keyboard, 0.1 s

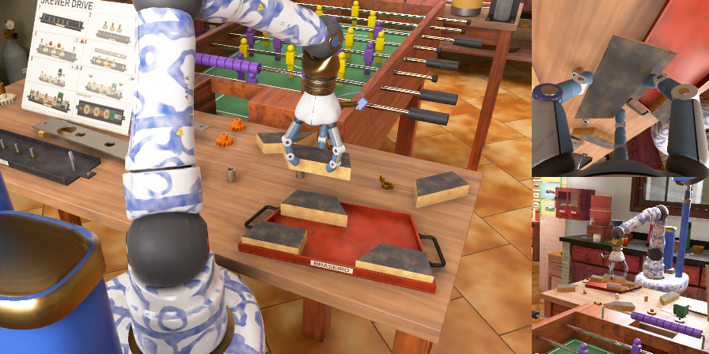R 96 518 889, -1 100 -1, -35 -1 -94, 73, tips 0 -50 147, 36 21 146, -36 21 146. Base. Camera 627, -1 54 84, 100 1 0

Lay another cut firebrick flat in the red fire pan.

> d17 f4 s16 x15
